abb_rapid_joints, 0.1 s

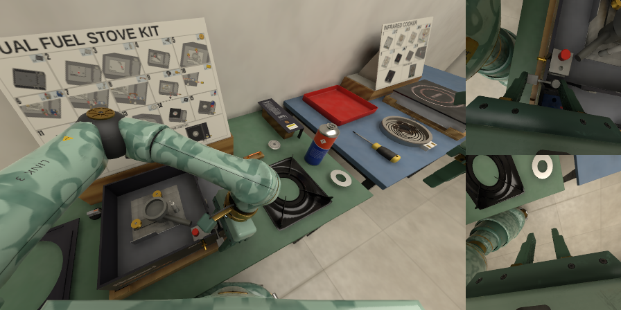R joints 76 93 -54 125 143 -126 57, 334 -426 257, 0 -1 -100, 34 -94 1, 32. L joints 89 4 -104 111 135 -121 -94, 271 36 93, -18 38 -91, 91 41 -1, 59. Torso joints 314. Base. Head 0 50. Camera 153 0 545, 64 0 -76, 0 -100 0
T_ROB_R: MoveAbsJ [76.2,93.4,-54.0,125.3,143.2,-125.6,57.3], vmax, fine, tool0;
T_ROB_R: g_MoveTo 31.9;
T_ROB_L: MoveAbsJ [88.9,3.6,-103.5,111.4,135.3,-121.3,-94.2], vmax, fine, tool0;
T_ROB_L: g_MoveTo 58.9;
Set_torso [313.9];
Set_base [0.0,0.0,0.0];
Set_head [0.0,49.9];

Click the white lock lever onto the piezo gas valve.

T_ROB_R: MoveAbsJ [76.2,93.4,-54.1,125.3,143.1,-125.5,57.3], vmax, fine, tool0;
T_ROB_L: MoveAbsJ [89.3,3.4,-103.5,111.7,135.6,-121.3,-93.8], vmax, fine, tool0;
T_ROB_L: g_MoveTo 49.2;
Set_base [0.0,0.2,0.0];
